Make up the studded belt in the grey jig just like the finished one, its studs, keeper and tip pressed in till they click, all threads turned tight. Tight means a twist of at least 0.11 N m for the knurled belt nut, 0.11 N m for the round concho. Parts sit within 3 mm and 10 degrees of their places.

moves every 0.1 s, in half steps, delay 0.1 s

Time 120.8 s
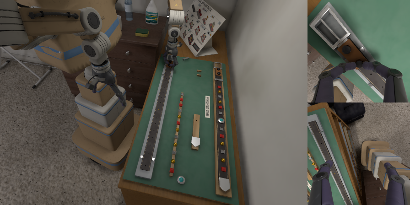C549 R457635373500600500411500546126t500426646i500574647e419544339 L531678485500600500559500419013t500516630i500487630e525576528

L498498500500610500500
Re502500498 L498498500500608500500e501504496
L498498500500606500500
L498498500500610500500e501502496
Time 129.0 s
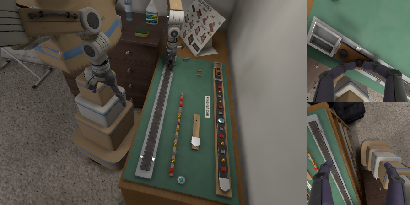C549 R457635373500600501411500546126t500426646i500574647e419545339 L531678485500600500532500405013t500516630i500487631e525577529

L500498500500610500500e502506500
L498498500500606500500
L498498500500606500500
L498498500500610500500e502502498
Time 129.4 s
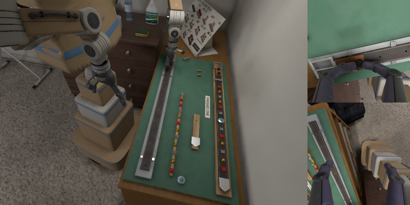C549 R457635373500600501411500546126t500426646i500574647e419545339 L532678485500600500453500412013t500516630i500487631e525577528

L498498500498610500500
L498498500498602500500
L498498500500564498500
hold
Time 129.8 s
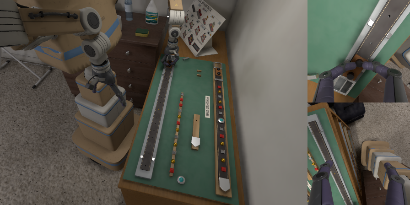C549 R457635373500600501411500546126t500426646i500574647e419545339 L532678485500600500405500468013t500516630i500487631e525576528

hold
L498498500500500500500
hold
Lt500493496i500510495
L498498500500494500500t500498499i500504499
L498496500500482500500t500501500i500499500
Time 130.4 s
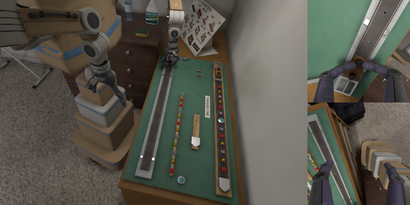C549 R457635373500600501411500546126t500426646i500574647e419545339 L532678485500600500404500472013t500516630i500487631e525576528

L496496501500450500500t500503500i500497500
L496498501500418500500t500506500i500494500
L498498500500400500500t500504500i500493500
L498496500500398500500
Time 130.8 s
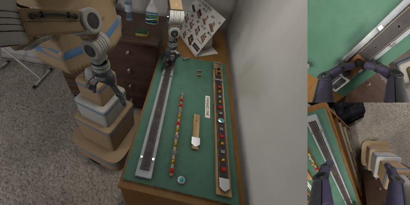C549 R457635373500600501411500546126t500426646i500574647e419545339 L532678485500600500426500433021t500520630i500483631e525577529

L496496503500398500500
L498498500500398500500i500499500
L496498501500398500500
L496496501500400500500
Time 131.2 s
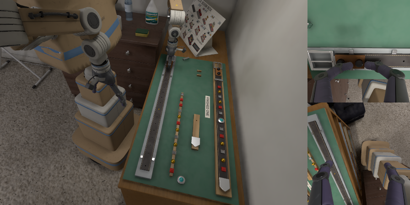C549 R457635373500600501411500546126t500426646i500574647e419545339 L532678485500600500494500400025t500521630i500479631e525581530

L496498501500400500500e500510500
L498498500500398500500
L498498498500400500500
L498498500500398500500
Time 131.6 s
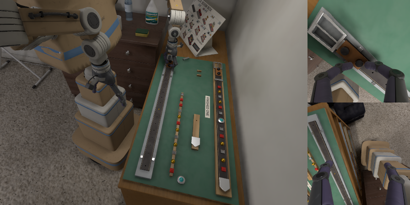C549 R457635373500600501411500546126t500426646i500574647e419545339 L531678485500600499565500424025t500521630i500479631e525583532

L498498500500398500500
L498498500500406500500e501506494
L496500501500442500500
L498498498500480500500
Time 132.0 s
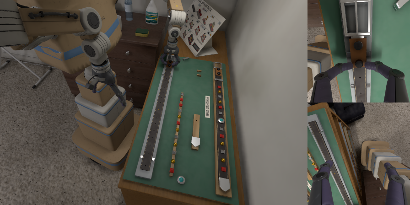C549 R457635373500600500411500546126t500426646i500574647e419545339 L531678485500600500599500484025t500521630i500479631e524586532

hold
hold
Lt500495500i500506500
hold
Lt500495500
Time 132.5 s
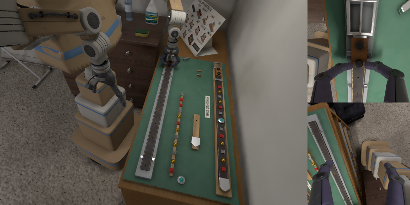C549 R457635373500600501411500546126t500426646i500574647e419545339 L531679485500600500599500487023t500520630i500480631e525586532

Lt500497500i500506500
Lt500502500i500506500
Lt500501499i500502499
Lt500498498i500505496
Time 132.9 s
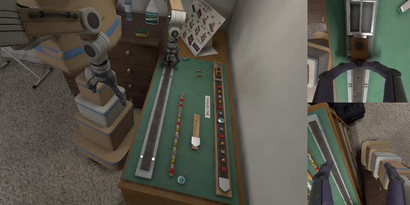C549 R457635373500600501411500546126t500426646i500574647e419545339 L531678485500600500599500487014t500516630i500486632e525586532

hold
Lt500497499i500506497
Lt500496499i500507497
L498498502500506500500i500508497
L498498502500542500500t500496498i500509496
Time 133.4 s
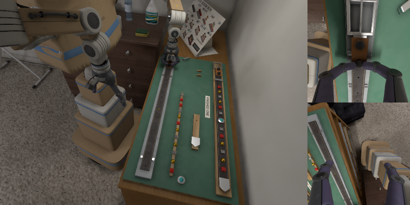C549 R457635373500600501411500546126t500426646i500574647e419545339 L531678485500600500599500487013t500516630i500486631e525586532

L498498502500582500500t500495497i500510495
L498498502500600500500
L498498502500602498500t500494497i500511494
L498498502500604498500
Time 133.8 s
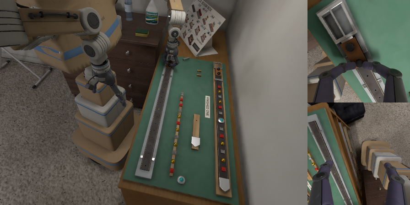C549 R457635373500600501411500546126t500426646i500574647e419545339 L531678485500600500575500434013t500516630i500487631e525584532

L498498502500604500500t500493496i500513493
L498498500500602500500e502486489
L498498500500600500500
L498498500500602500500
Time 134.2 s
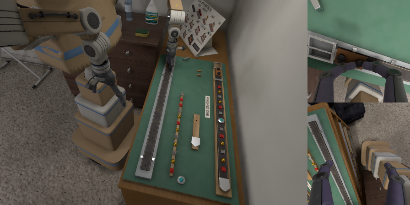C549 R457635373500600501411500546126t500426646i500574647e419545339 L532678485500600500507500400013t500516630i500487631e525582531

L498498500500604500500
L498498500500602500500e504484487
L498498500500604500500
L498498500500602498500
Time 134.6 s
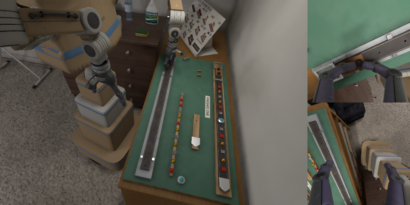C549 R457635373500600500411500546126t500426646i500574647e419545339 L532679485500600500434500424013t500516630i500487631e525579529

L498498500500594498500
L498498498500560500500
L498498498
hold
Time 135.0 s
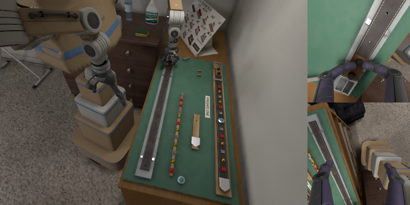C549 R457635373500600500411500546126t500426646i500574647e419545339 L532679485500600500405500470012t500516630i500487631e525576528

hold
L498496498500494500500t500496498i500507497
L498496498500482500500t500500499i500501500
L498496498500450500500t500502500i500498500
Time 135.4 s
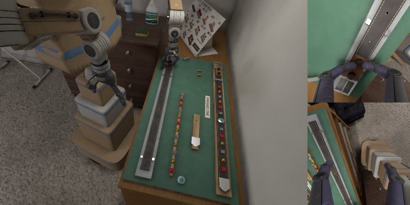C549 R457635373500600500411500546126t500426646i500574647e419545339 L532678485500600500406500467012t500516630i500487631e525576528

L498496500500416500500t500505500i500495500
L496498501500402500500i500493500
L496498503500398500500i500494500e501512504
L498496502500400498500
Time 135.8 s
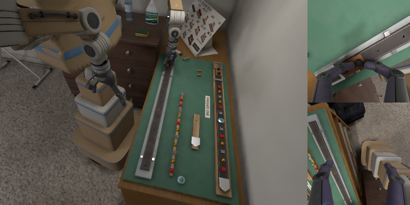C549 R457635373500600501411500546126t500426646i500574647e419545339 L532678485500600500442500418022t500520630i500482631e525579529

L496496501500400498500
L496498501500400500500
L498498500500398500500
L498498500500396500500
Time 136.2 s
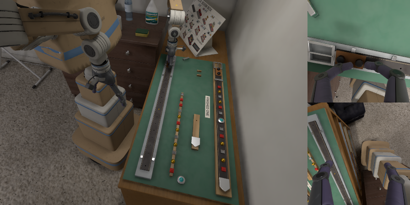C549 R457635373500600501411500546126t500426646i500574647e419545339 L531678485500600500514500401025t500521630i500479631e525581531

L498498500500398500500e500506498
L496498501500400500500
L496498501500398500500
L496498501500398500500
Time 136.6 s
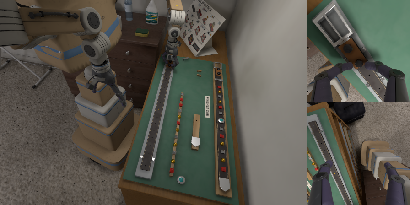C549 R457635373500600500411500546126t500426646i500574647e419544339 L531678485500600500579500439025t500521630i500479631e525583532

L498496498500400500500
L498498498500398500500
L498498498500398500500e501494496
L498496500500398500500
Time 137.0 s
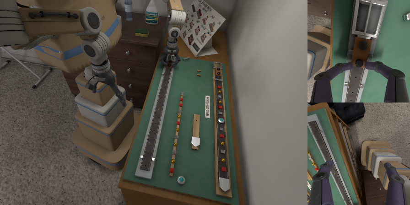C549 R457635373500600501411500546126t500426646i500574647e419544339 L531679485500600500599500511025t500521630i500479631e524587532

L500496500500406500500
L498502500500440500500
L498508500
hold
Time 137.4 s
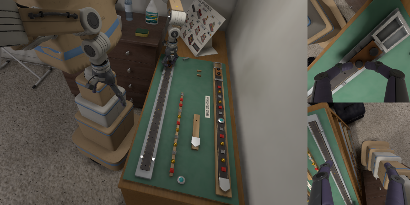C549 R457635373500600501411500546126t500426646i500574647e419545339 L531679485500600500579500562025t500521630i500479631e524587532

hold
hold
Lt500494500i500505500
hold
Lt500495500i500505500
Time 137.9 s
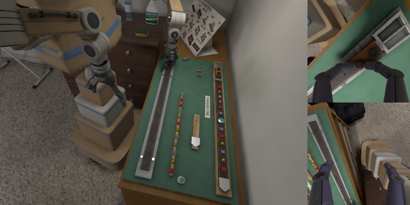C549 R457635373500600501411500546126t500426646i500574647e419545339 L531680484500600500579500561020t500518630i500481631e524588532

Lt500502500i500505500
Lt500502500i500501500
Lt500494496i500511494
Lt500486492i500521486
Lt500482488i500527479
L498498502500520500500t500483489i500526481
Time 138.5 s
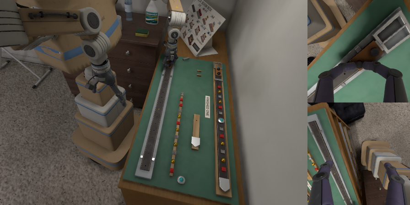C549 R457635373500600501411500546126t500426646i500574647e419545339 L531680484500600500579500561013t500516629i500486630e524588532

L498498502500558500500t500482489i500527480e501488496
L498498502500584500500t500482489
L496498503500592500500i500528480
L496498503500592500500
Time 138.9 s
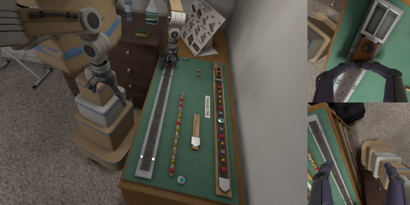C549 R457635373500600501411500546126t500426646i500574647e419545339 L531680485500600500598500520013t500516629i500486630e525586531

L498498500500592500500
L498498500500594500500
L498498500500594500500e502488489
L498500502500594500500
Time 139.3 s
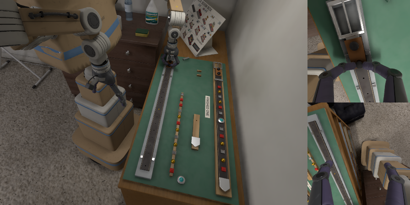C549 R457635373500600501411500546126t500426646i500574647e419545339 L531679485500600500588500453013t500516630i500486630e525584531

L498500502500596498500
L498500502500574500500
L498500502500536500500
hold
